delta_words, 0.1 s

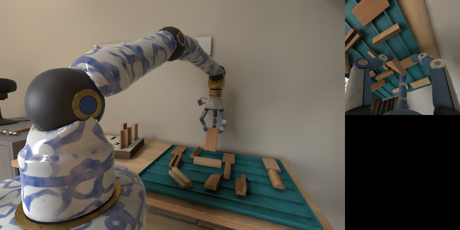R 194 177 780, -1 100 -1, 99 1 16, 51, tips 0 -35 146, 26 15 146, -31 19 146. Base. Camera 314, 0 15 99, 100 -3 0

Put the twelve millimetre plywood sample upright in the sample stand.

R right 0 close 15t500503499i500500500m503495499 B500500500
